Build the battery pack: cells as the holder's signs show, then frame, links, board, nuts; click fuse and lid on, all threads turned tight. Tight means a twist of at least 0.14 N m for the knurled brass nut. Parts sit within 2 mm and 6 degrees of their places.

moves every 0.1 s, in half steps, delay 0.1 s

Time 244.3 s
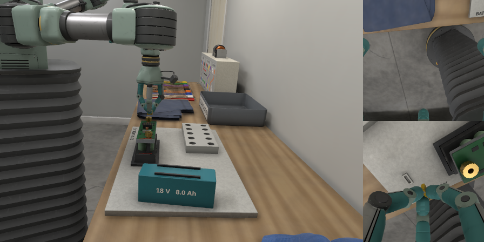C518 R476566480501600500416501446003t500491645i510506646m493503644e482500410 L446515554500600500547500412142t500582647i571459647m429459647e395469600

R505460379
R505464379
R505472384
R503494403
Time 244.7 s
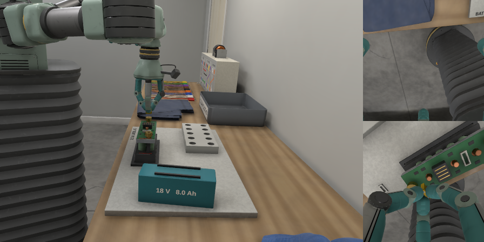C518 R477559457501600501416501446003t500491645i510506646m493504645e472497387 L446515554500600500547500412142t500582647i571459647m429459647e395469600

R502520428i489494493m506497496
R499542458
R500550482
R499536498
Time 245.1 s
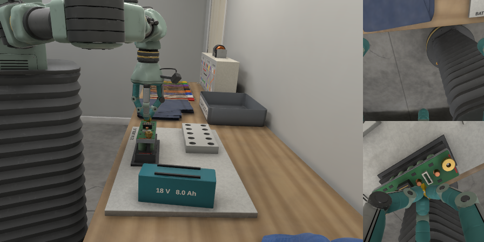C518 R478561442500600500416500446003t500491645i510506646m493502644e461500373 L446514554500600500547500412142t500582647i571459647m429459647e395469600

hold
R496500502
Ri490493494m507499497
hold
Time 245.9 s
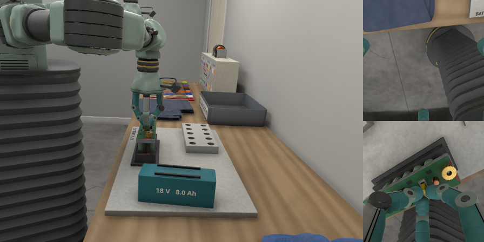C518 R478566441500600500416500445003t500491645i510506646m493502644e461502373 L446515554500600500547500412142t500582647i571459647m429459647e395469600

R496506500
R496508500i490492494m507500497
R496508500
hold
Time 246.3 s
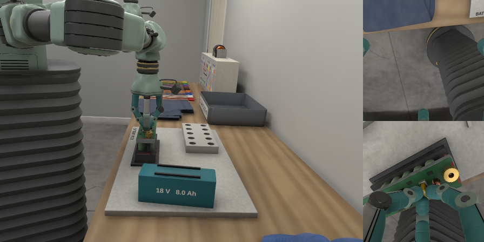C518 R478568441500600500419500442003t500491645i510506646m493502644e461502373 L446515554500600500547500412142t500582647i571459647m429459647e395469600

hold
hold
Rt500503498i495496497m503500498
Rt500501500i499500500m501500500
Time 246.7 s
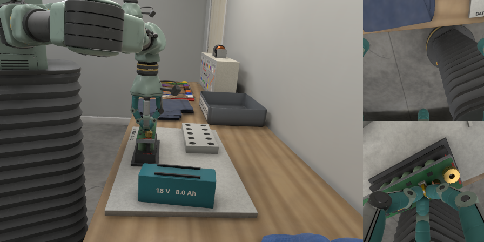C518 R478568441500600500419500442003t500491645i510506646m493503644e461502373 L446515554500600500547500412142t500582647i571459647m429459647e395469600

Rt500498500i501501500m499501500
Rt500497500i502501500m498502500
hold
hold
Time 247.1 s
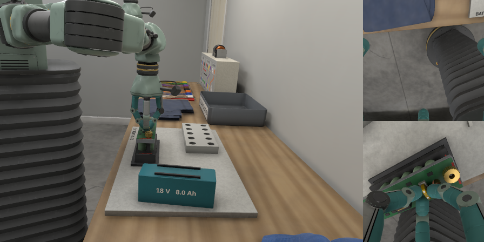C518 R478568441500600500419500442007t500489645i512507646m492503644e461502373 L446515554500600500547500412142t500582647i571459647m429459647e395469600

R498494501m499501500
R498486501i502501500
R499478498500502500500
R498474492500508500500t500499500i501500500m500500501
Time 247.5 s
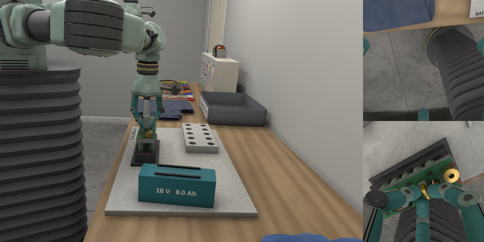C518 R478567441500600500419500442009t500488645i513508646m490504644e461502373 L446515554500600500547500412142t500582647i571459647m429459647e395469600

R499478489500510500500t500498501m498502502
R498486492t500498501m497502502
Rt500498501m497503501
Rm498502501
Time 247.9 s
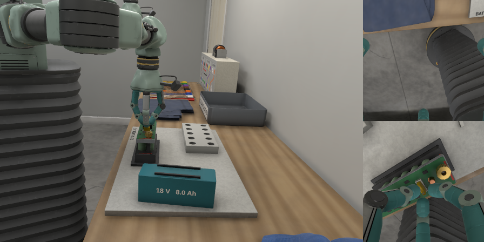C518 R478564440500600500416500446012t500486646i514508646m488506646e460501372 L446515554500600500547500412142t500582647i571459647m429459647e395469600

Rt500504501i496498500m503499501
hold
Rt500505500i496498500m504498500
Rt500506500i496498500m505497500
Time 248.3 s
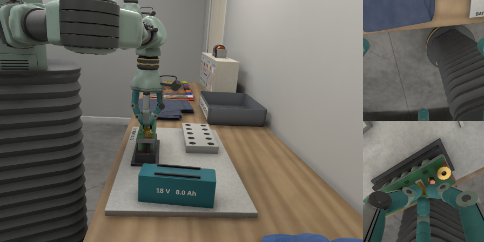C518 R478564440500600500416500446007t500489647i511506646m490506647e460501372 L446515554500600500547500412142t500582647i571459647m429459647e395469600

Rt500505500i496498500m505497500
Rt500505500i496498500m505497500
Ri495497500
R498502501t500504498i497498498m505497497
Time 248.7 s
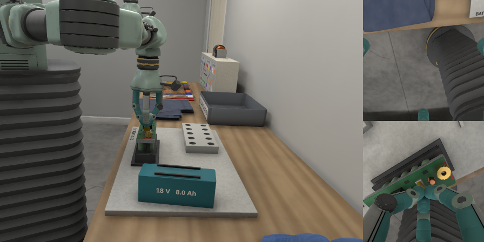C518 R478564440500600500416500446000t500493648i508505647m493504648e460501372 L446515554500600500547500412142t500582647i571459647m429459647e395469600

R498506501t500506497i495497497m507496496
R498510501i495497497
R497508499i494496497m507495496
R496512500t500508496i491494495m510493494
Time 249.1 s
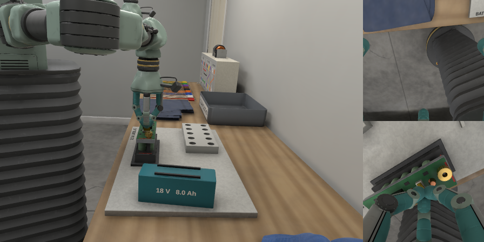C518 R478566440500600500416500446000t500494647i507505647m494504647e460502372 L446514554500600500547500412142t500582647i571459647m429459647e395469600

R497514499t500511494i487492492m513491492
R497518499
R496520497
hold
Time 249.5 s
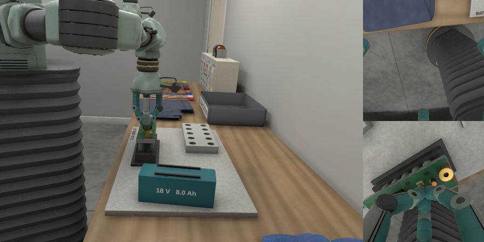C518 R478566440501600500416501446000t500495647i507504647m495505647e460502372 L446514554500600500547500412142t500582647i571459647m429459647e395469600

hold
R496508497
R496498497
R496490497
R497482495500502500500t500509495i488493493m512492493
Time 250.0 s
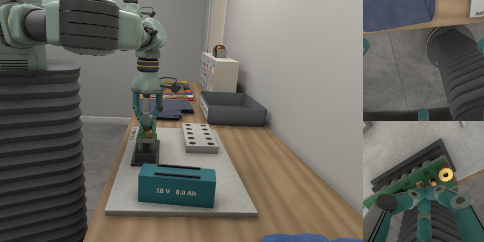C518 R478566440500600500416500446000t500495647i507504647m495504647e460502372 L446515554500600500547500412142t500582647i571459647m429459647e395469600

R504472480500512500500t500496500i501500498m500499498
R512468465500524500500t500470502i524513502m476513502
R521472443500536500500t500453500i538522500m460523500
R530482429500542500500t500461499i537522500m461522499
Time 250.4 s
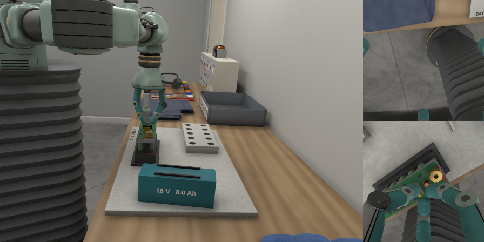C518 R480562436500600500411500454025t500477649i517510648m484510648e458501370 L446515554500600500547500412142t500582647i571459647m429459647e395469600

R534488420499546498500t500477497
R533492419499546498500m489506498
R532492420499546498500i504502499
R532494420498546501500
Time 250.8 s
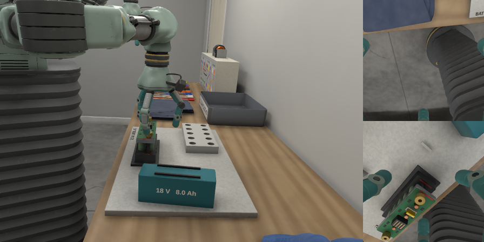C518 R486560421500600501402500481093t500445647i547527647m453527647e449503362 L446514554500600500547500412142t500582647i571459647m429459647e395469600

R532494421498546501500
R534494420500546500500
R533492419499546498500
R533494419499546498500
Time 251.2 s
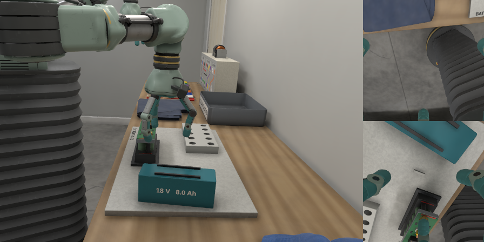C518 R493559406500600501401500510095t500445646i548528647m452528647e442504358 L446515554500600500547500412142t500582647i571459647m429459647e395469600

R532498420497546499500
R531504422500546500500
R528522430500544500500e495510498
R524538441500542500500
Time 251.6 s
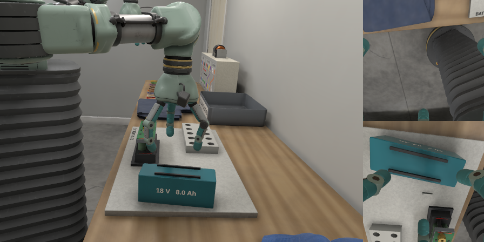C518 R499560391500600500408500539095t500445646i548528647m452528647e438505356 L446515554500600500547500412142t500582647i571459647m429459647e395469600

R514554462497532499500
R505552482499522498500
R498538496499510498500
hold
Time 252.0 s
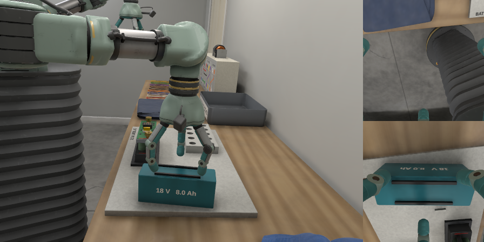C518 R502570385500600500417500556095t500445646i548528647m452528647e438506355 L446514554500600500547500412142t500582647i571459647m429459647e395470600

hold
hold
hold
R496510502
R497522504
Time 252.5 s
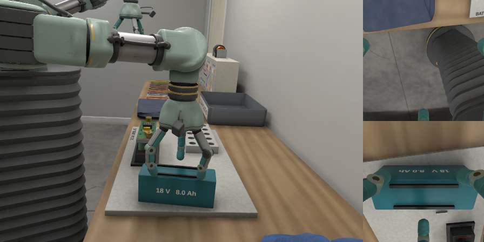C518 R502571385500600500417500556095t500445646i548528647m452528647e437506355 L446515554500600500547500412142t500582647i571459647m429459647e395470600

R497532504
R496532502
R496528502
R496524502
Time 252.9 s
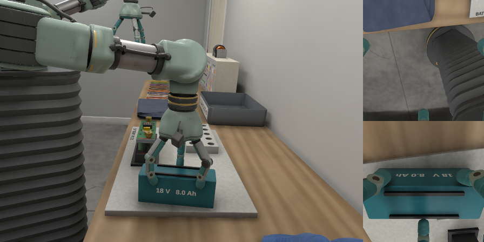C518 R502577385500600500417500556095t500445646i548528647m452528647e438507356 L446515554500600500547500412142t500582647i571459647m429459647e395470600

R496516502
R496510502
hold
hold
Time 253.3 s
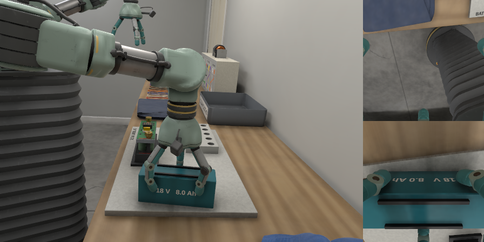C518 R502580385500600500417500556095t500445646i548528647m452528647e439507356 L446515554500600500547500412142t500582647i571459647m429459647e395470600

hold
Rt500509500i493496500m507496500
Rt500513500i489494500m510494500
Rt500512500i490494500m510494500
Rt500510500i490494500m510494500
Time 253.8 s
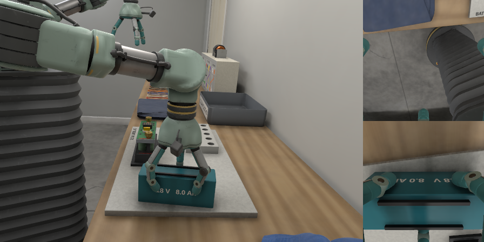C518 R502581385500600500417500556079t500454647i541524647m458524647e439507356 L446515554500600500547500412142t500582647i571459647m429459647e395470600

Rt500502499i497499499m505497499
Rt500505499i492497499m511493498
Rt500508498i488496497m516490496
hold
Rt500512498i486496497m518488496
Ri487497498m517489497
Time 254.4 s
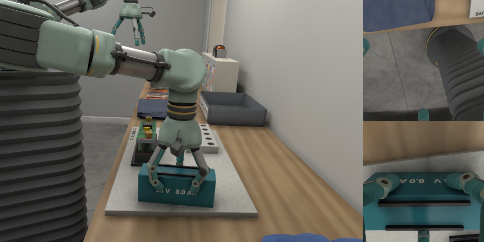C518 R502581385500600500417500556071t500458646i536519646m459524646e439507356 L446515554500600500547500412142t500582647i571459647m429459647e395470600

Ri487498498
Ri488499498m517488497
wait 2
R497472499500498500500i488500498m517487496
R496446502500492500500
R493428513500478500500
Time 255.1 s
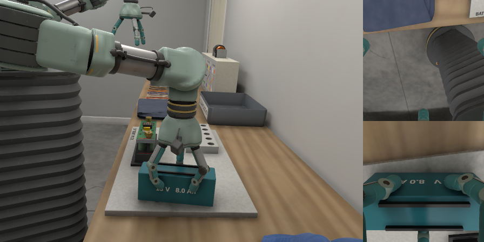C518 R502578385500600500417500555070t500459646i535519646m458524647e438507356 L446515554500600500547500412142t500582647i571459647m429459647e395470600

R488428526500466500500i489494497m519490496
R484436539500456500500
R480444550500454500500
R478454560500454500500i489498498
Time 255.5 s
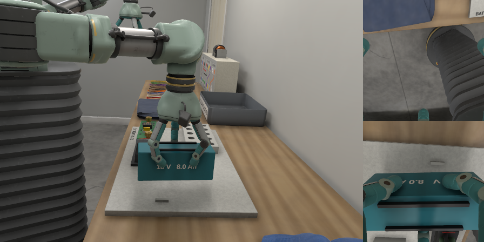C518 R500567390500600500407500536068t500460646i534516645m458524647e438506355 L446515554500600500547500412142t500582647i571459647m429459647e395470600

R477462565500454500500
R475466566500454500500i489500498m517488496
R475468566500454500500
R475470566500454500500
